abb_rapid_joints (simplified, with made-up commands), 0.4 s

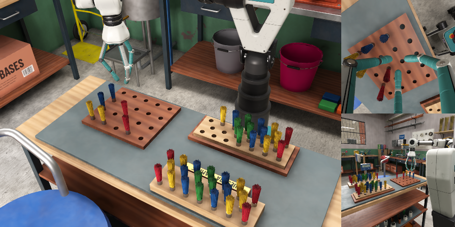R joints 135 64 -124 100 -73 90 95, 499 -324 992, 0 1 -100, -44 90 1, 30, tips 0 -21 199, 19 11 200, -18 11 199. Torso joints 280. Base. Camera 1303 336 1659, -66 -40 -63, -47 88 -6
MoveAbsJ [135.4,63.5,-124.3,99.7,-73.0,89.5,95.0], v10, fine, tool0;
g_MoveTo 29.6;
Set_thumb [0.0,-20.8,199.3];
Set_index [18.7,10.9,199.7];
Set_middle [-18.3,10.5,199.3];
Set_torso [280.0];
Set_base [0.0,0.0,0.0];

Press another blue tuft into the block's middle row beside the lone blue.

MoveAbsJ [132.2,69.0,-122.6,96.0,-77.6,91.1,87.5], v200, fine, tool0;
g_MoveTo 29.8;
Set_thumb [0.0,-20.2,198.8];
Set_index [18.6,10.9,199.7];
Set_middle [-18.3,10.1,199.7];
